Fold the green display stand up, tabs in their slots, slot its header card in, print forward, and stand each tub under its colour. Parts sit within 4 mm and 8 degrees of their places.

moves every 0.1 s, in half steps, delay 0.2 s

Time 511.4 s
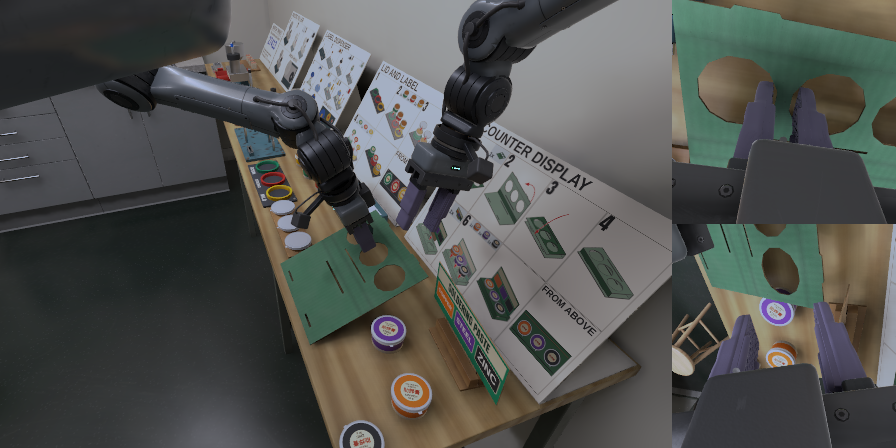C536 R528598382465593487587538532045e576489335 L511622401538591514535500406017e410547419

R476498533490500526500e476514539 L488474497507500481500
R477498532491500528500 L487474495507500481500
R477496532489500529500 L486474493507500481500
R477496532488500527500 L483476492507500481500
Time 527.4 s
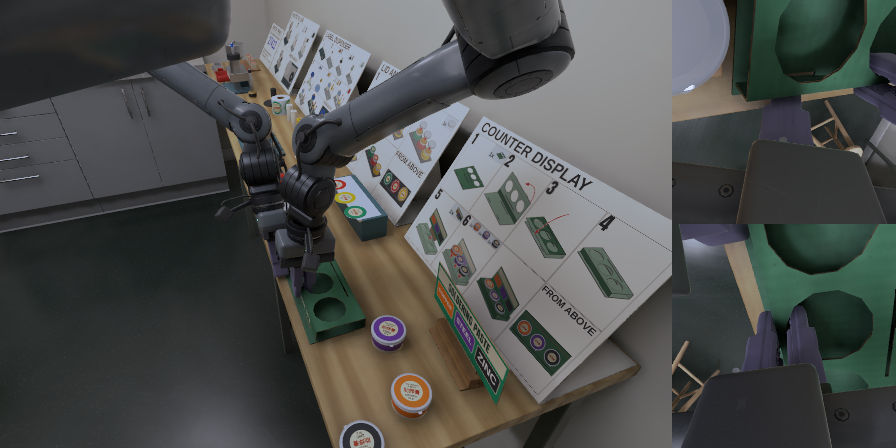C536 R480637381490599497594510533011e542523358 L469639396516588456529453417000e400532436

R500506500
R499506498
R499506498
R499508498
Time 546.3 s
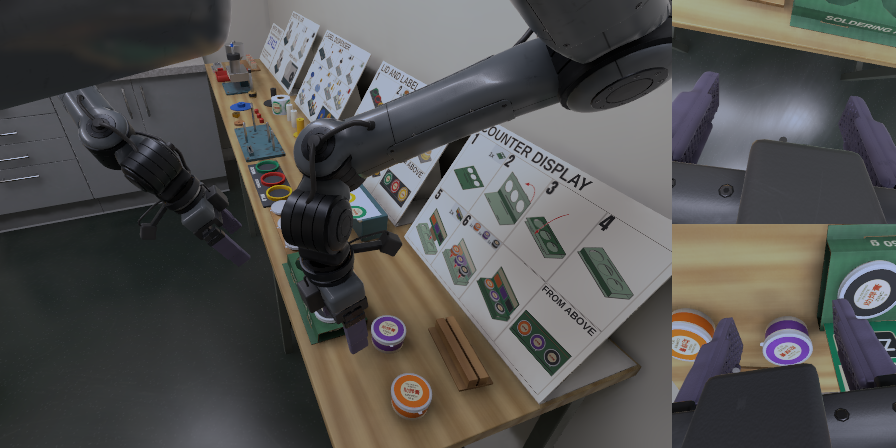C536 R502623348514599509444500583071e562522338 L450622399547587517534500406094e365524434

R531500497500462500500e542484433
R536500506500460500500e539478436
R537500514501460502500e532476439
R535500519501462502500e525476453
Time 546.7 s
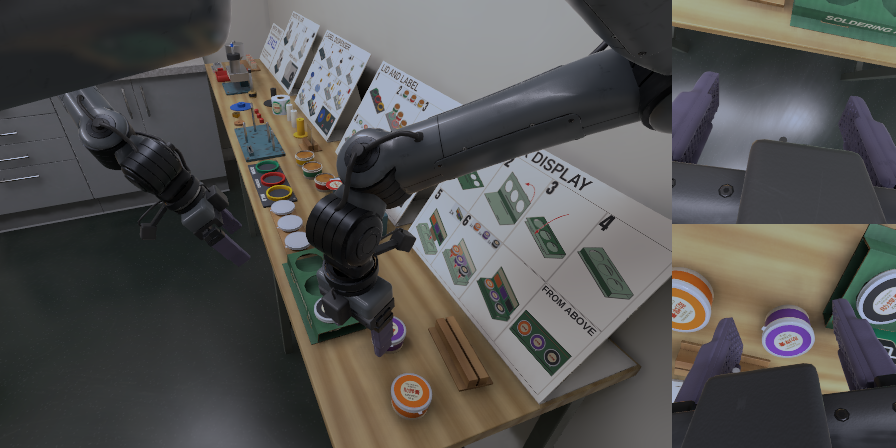C536 R509623347511599513423501564071e571518324 L450622399547587517534500406094e364524434

R529500520500462500500e520480467
R526498528500460500500e514480483
R523498531500464500500e511478500
R512498521502478499500
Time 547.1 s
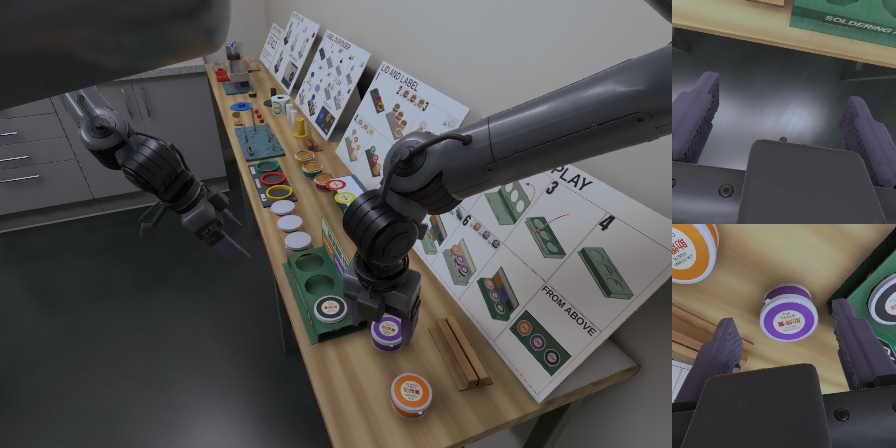C536 R516623351507599515408500539071e575514316 L450622399547587517534500406094e364524434

hold
hold
hold
R499532503500498500500
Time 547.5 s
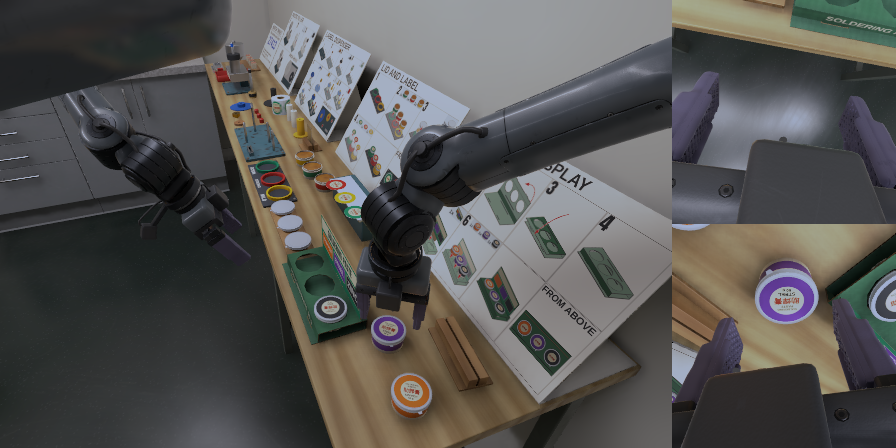C536 R518623354505598517403500526071e576512317 L450622399547587517535500406094e364524434

R498562505e483542492
R497556503500498500500e483540488
R499534498
R501514502
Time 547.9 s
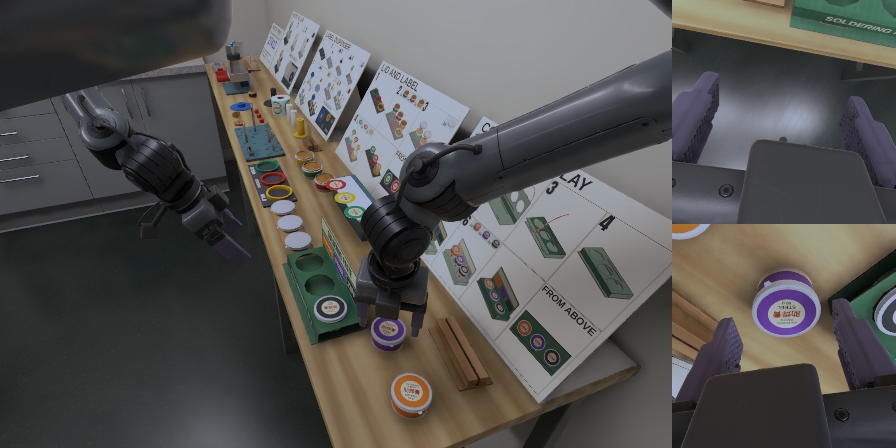C536 R518632355505598517403500525071e573518316 L450622399547587517535500406094e364524434

hold
hold
R499500498500500500483
hold
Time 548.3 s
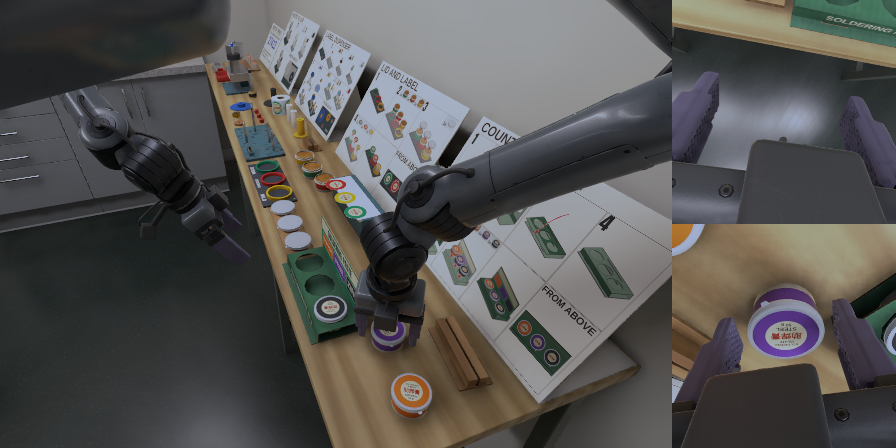C536 R518634355505598517403500524071e572519316 L450622399547587517535500406094e365524434

hold
hold
hold
hold
R502494499
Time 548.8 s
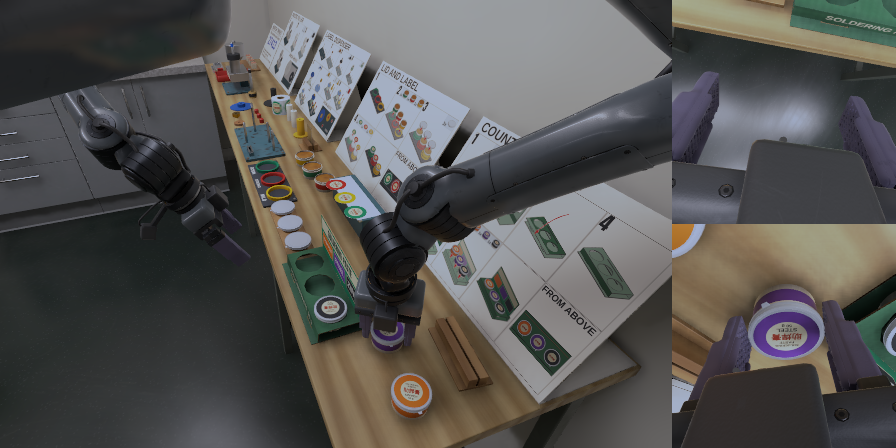C536 R518635355505598517403500524057e572519316 L450622399547587517534500406094e365524434

R501464493500504500500
R499436487500510500500
R494448481500520500500
R483476477500530500500
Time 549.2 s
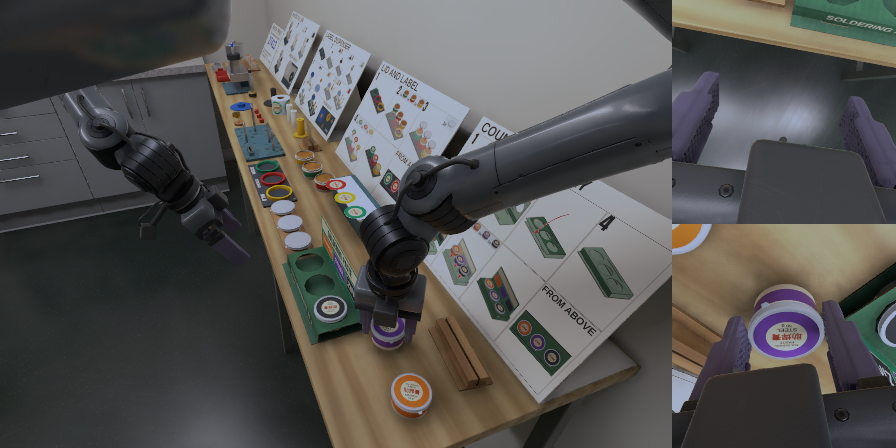C536 R518627353505598517404500528057e574516313 L450622399547587517534500406094e364524434

R472492477500536500500
R471496480500536500500
R470500483500534500500
R467500484500534500500e477536513
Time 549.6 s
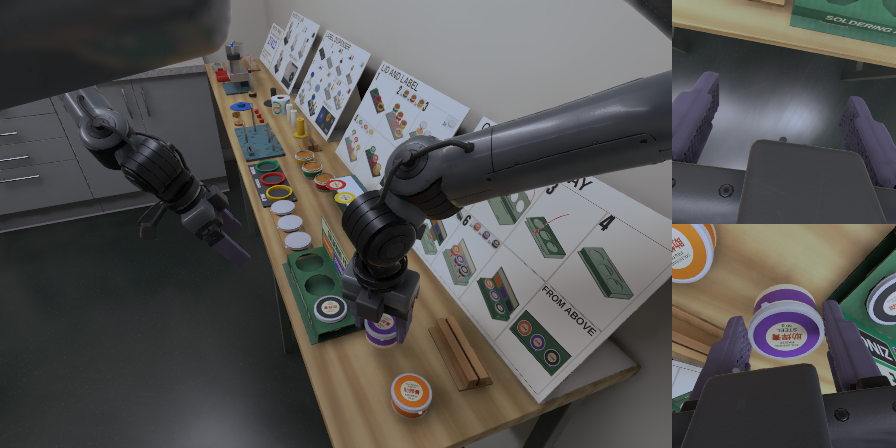C536 R513624349509598515414500551057e573520312 L450622399547587517535500406094e365524434

R465500492500536500500e471540518
R469500499500536500500e466544518
R471502504498536501500
R473500508498536501500
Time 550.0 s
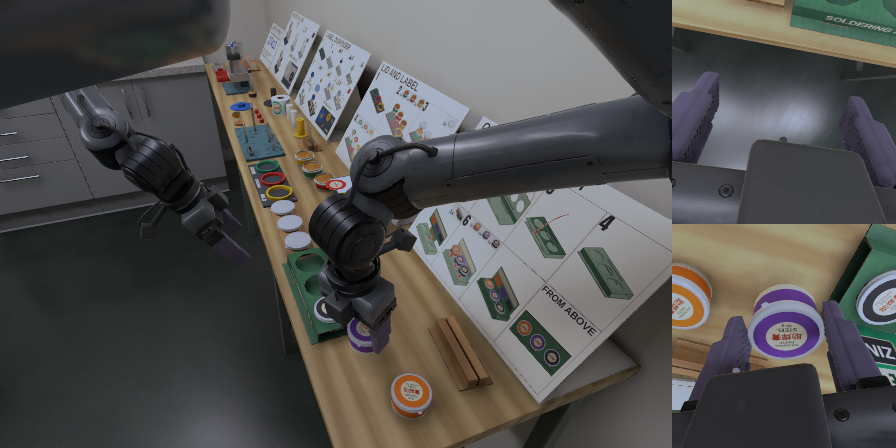C536 R505623347513598512431500572057e567529315 L450622399547587517535500406094e365524434

R475500513500536500500
R475500518500536500500e461528540
R474500521500536500500e462516557
R477500522499536498500e466506561
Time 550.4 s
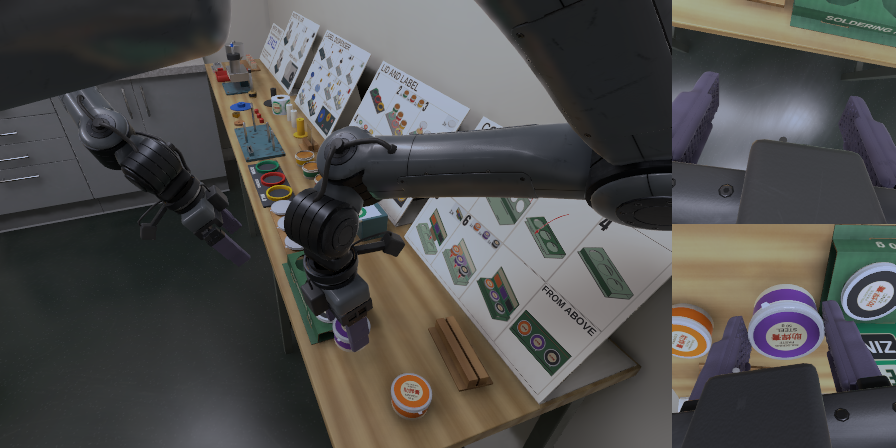C536 R500624349515599508453500588057e558537320 L450622399547587517535500406094e364524434

R479502523499536498500e470496564
R479500527500534500500e472486570
R478500543500536500500e469480578
R475498560500536500500e463474583
